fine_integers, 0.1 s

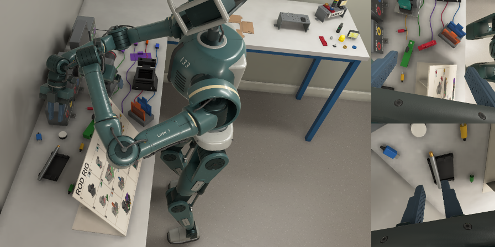R 585 30 157, 15 43 -89, -94 34 0, 26. L 390 18 333, -15 -43 -89, -94 34 0, 106. Base. Camera 302 935 1226, -15 -62 -77, -99 12 10
58516,3041,15658,-15748,22379,3814,2598,38953,1823,33264,15633,-22382,3822,10574,0,0,0

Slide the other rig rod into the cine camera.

58477,2980,15697,-15740,22367,3819,2598,38885,1735,33283,15636,-22395,3818,10574,782,1311,2
